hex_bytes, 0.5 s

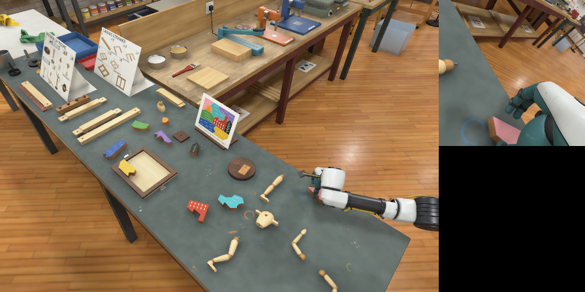R 407 963 719, 1 100 1, 23 -2 97, 41, tips 15 19 124, 24 74 125, 6 75 125, -10 40 66, -21 39 60. Base. Camera 1887, 0 71 71, 100 0 0

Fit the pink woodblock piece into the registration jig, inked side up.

7F88018C9800800800BFD8018418008007928008007AC800800800800800800800800800800
